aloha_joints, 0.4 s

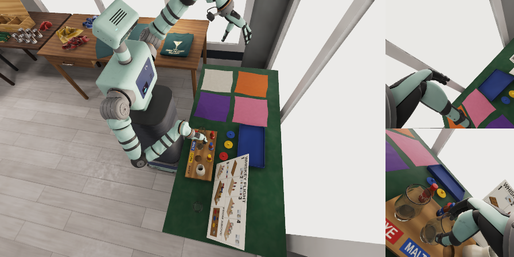R joints 13 31 -39 118 32 -94 78, 393 -146 109, 1 1 -100, 100 3 1, 43, tips 13 10 104, 18 65 105, 4 65 105. L joints 127 50 -80 76 130 -107 88, 508 92 660, 0 0 -100, -100 0 0, 81, tips 13 10 103, 18 -89 104, 3 -90 105. Torso joints 359. Base. Camera 515 -602 1129, -16 46 -87, 97 22 -6
[2.220, 0.880, -1.395, 1.318, 2.264, -1.876, 1.529, 1.00, 0.013, 0.010, 0.103, 0.018, -0.089, 0.104, 0.003, -0.090, 0.105, 0.230, 0.541, -0.688, 2.056, 0.550, -1.639, 1.363, 0.53, 0.013, 0.010, 0.104, 0.018, 0.065, 0.105, 0.004, 0.065, 0.105, 0.359, 0.000, 0.000, 0.000]

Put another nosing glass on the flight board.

[2.219, 0.880, -1.395, 1.317, 2.263, -1.876, 1.529, 1.00, 0.013, 0.010, 0.103, 0.018, -0.089, 0.104, 0.003, -0.090, 0.105, 0.230, 0.541, -0.688, 2.055, 0.550, -1.638, 1.363, 0.55, 0.013, 0.008, 0.104, 0.018, 0.066, 0.106, 0.004, 0.066, 0.105, 0.359, 0.000, 0.000, 0.000]
